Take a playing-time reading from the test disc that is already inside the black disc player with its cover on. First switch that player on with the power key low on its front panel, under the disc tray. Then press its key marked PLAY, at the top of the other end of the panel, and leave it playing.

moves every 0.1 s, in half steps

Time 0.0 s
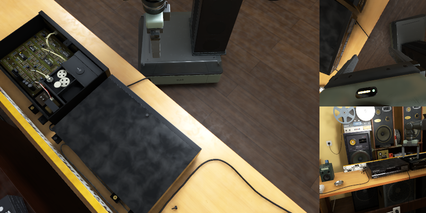C566 R491673383500600500497500600110e494606408

R500500500500500500460
R503500495499498502460
R508500484494494506460
R515498469489490510500
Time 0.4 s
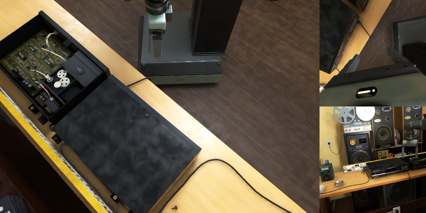C566 R493673381497600497494503600083e496606408

R522496455485484516460
R530492443482480520460
R533490435483478522460
R535486432483476522460
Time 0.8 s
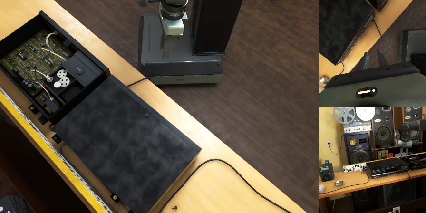C566 R499671369484597484478513597016e507606405

R537484429483474522470
R539480425486474522500
R541480422489474524500
R544480421491474525500
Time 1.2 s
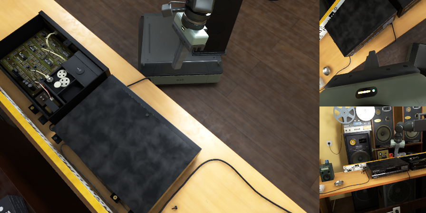C566 R509668353473592470457516589000e521606398

R548478419492472523500
R550478413495470523500
R551482411499470521500
R540486431501478517500
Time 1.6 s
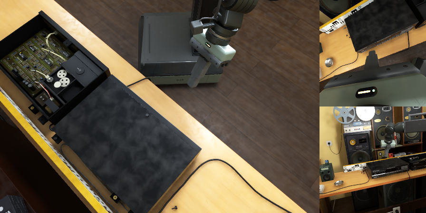C566 R518664337466586462439511579000e536606387

R522492466
R504496493499496502500
hold
hold
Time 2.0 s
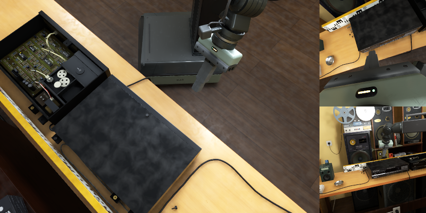C566 R521663333465585460435508575000e539606384

R500500500
hold
R500504500
R500510500e498510499
R500520500e498520499
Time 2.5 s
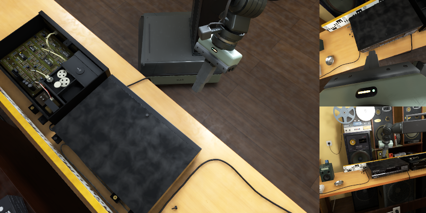C566 R521664333465585460435508575000e539607383

R498532499e498532499
R500542500e498540499
R500550500e498544496
R499558502e494546494
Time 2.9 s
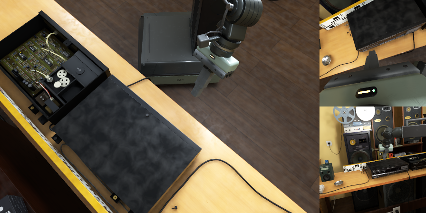C566 R521672333465585461435508575000e539615383

R499556502e494544494
R500554500e498544496
R500552500e499544497
R500552500e499544497
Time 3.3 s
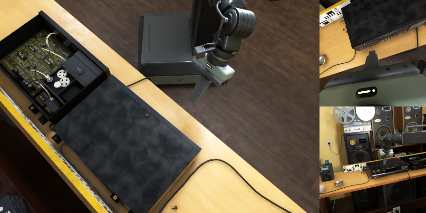C566 R521683333466586462435508576000e538625383

R500554500e499544497
R500554500e499544497
R500552500e499544497
R500552500e501544498
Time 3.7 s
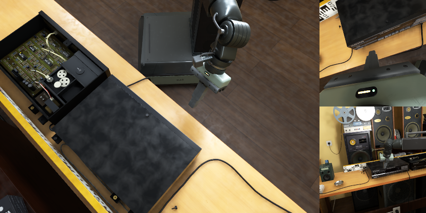C566 R521693333466586462435508576000e538635383

R500554500e499544497
R500552500e499544497
R500552500e499544497
R500554500e499544497
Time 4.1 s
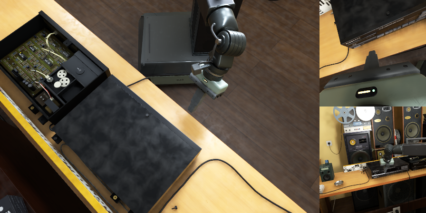C566 R521703333466586462435508576000e538645383

R500554500e499544497
R500552500e500544500
R500550500e500544500
R500544500e503544502
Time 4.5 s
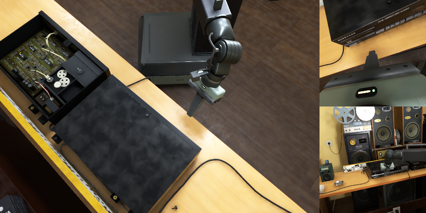C566 R521713333466586461435508576000e538655383

R500536500e504540505
R500524500e503526502
hold
hold
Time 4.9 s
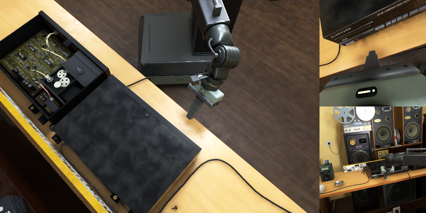C566 R521718333465585460435508575000e539661383

hold
hold
R503504485502498497500
R509510468506496494500
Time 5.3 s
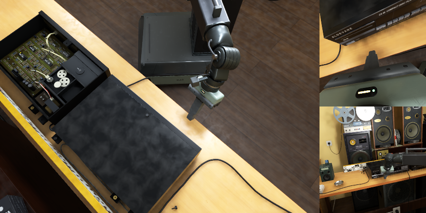C566 R522719331466586461434508575000e539661382

R519514445510490495500
R528514432512482496500
R525512435511478498500
R518508447508476498500
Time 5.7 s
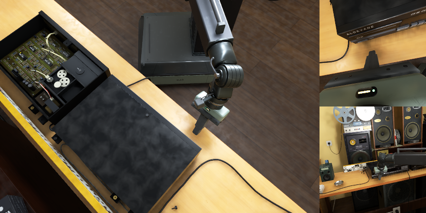C566 R527721318473590465425503566000e540661367

R507504459507478500500
R499502466506480502500
R490502472503486502500
R485500476502490501500
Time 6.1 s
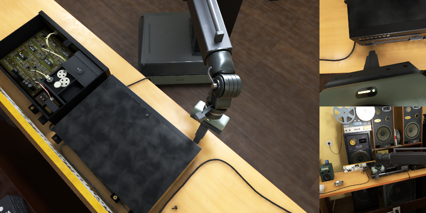C566 R526722311476591465418500557000e538661359

R484500480
R487500484
R489498488
R491498492
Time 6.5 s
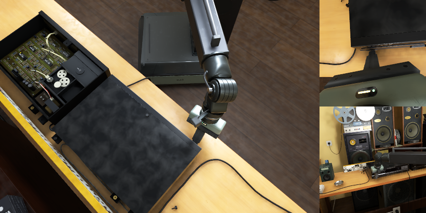C566 R524722308477591465417500555000e535661356

hold
R497500498
hold
hold
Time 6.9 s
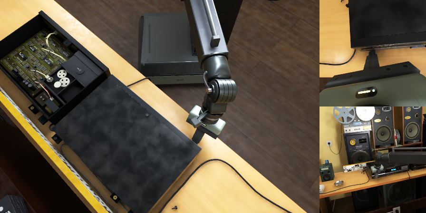C566 R524722307477591465417500555000e535661355

R501498513497500501500
R504494531495502504500
R491490558494506506500
R471488577491508506500
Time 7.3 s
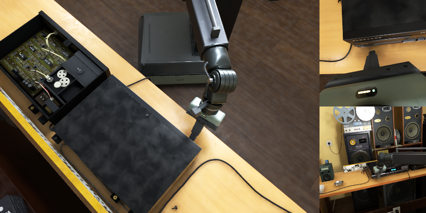C566 R522721316474589462418500557000e535661363

R451486585490508508500
R443484584490510508500
R432484582490510508500
R429484580492510509500
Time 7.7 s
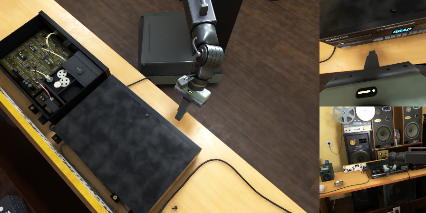C566 R511718331468585458422501562000e528661384

R426484576492510509500
R425484575492510509500
R420484572492510509500
R418486571495510508500
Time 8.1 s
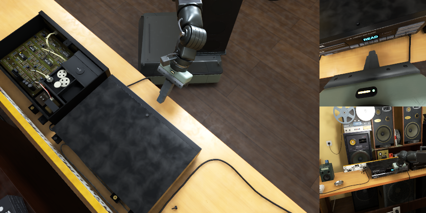C566 R494715347460580455426501567000e519661402

R417486568495508508500
R417484565493508507500
R416484560493506507500
R421486551495504508500
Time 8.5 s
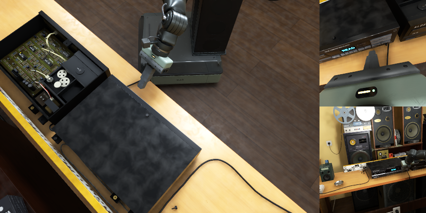C566 R474711362453575453430501571000e507661417

R437490531
R455494514498502503500
R477496502
hold
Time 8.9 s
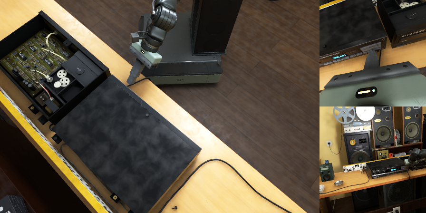C566 R466710364451573452430500572000e500661421

hold
hold
hold
hold
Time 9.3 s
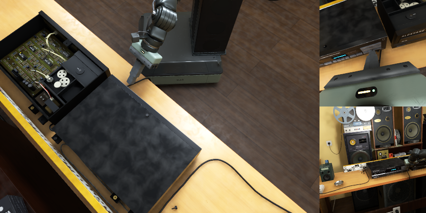C566 R466710364451573452430500572000e500661421

hold
hold
hold
R493500496
